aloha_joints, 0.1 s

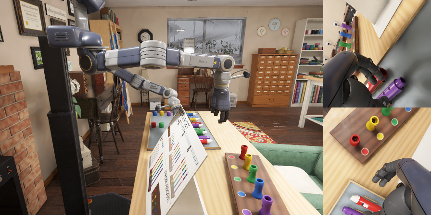R joints 42 95 -104 41 105 -84 107, 619 -385 206, 20 58 -79, -26 -75 -61, 53, tips 15 12 125, 24 80 126, 6 81 125, -10 40 66, -21 39 60. L joints -9 58 -74 50 80 -38 -69, 518 -213 56, 39 -17 -90, 26 96 -7, 29, tips 15 -25 124, 24 -69 125, 6 -69 125, -10 -40 66, -21 -39 60. Torso joints 676. Base. Camera 116 -1131 496, 27 92 -29, 96 -28 -1
[-0.157, 1.007, -1.291, 0.875, 1.396, -0.662, -1.211, 0.30, 0.015, -0.025, 0.124, 0.024, -0.069, 0.125, 0.006, -0.069, 0.125, -0.010, -0.040, 0.066, -0.021, -0.039, 0.060, 0.729, 1.654, -1.820, 0.719, 1.829, -1.463, 1.868, 0.56, 0.015, 0.012, 0.125, 0.024, 0.080, 0.126, 0.006, 0.081, 0.125, -0.010, 0.040, 0.066, -0.021, 0.039, 0.060, 0.676, 0.000, 0.000, 0.000]

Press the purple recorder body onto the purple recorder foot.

[-0.185, 0.976, -1.269, 0.816, 1.420, -0.634, -1.280, 0.31, 0.015, -0.024, 0.124, 0.024, -0.069, 0.125, 0.006, -0.068, 0.125, -0.010, -0.041, 0.066, -0.021, -0.039, 0.059, 0.729, 1.653, -1.820, 0.719, 1.829, -1.463, 1.868, 0.56, 0.015, 0.013, 0.125, 0.024, 0.081, 0.126, 0.006, 0.081, 0.126, -0.010, 0.040, 0.066, -0.021, 0.039, 0.060, 0.676, 0.000, 0.000, 0.000]
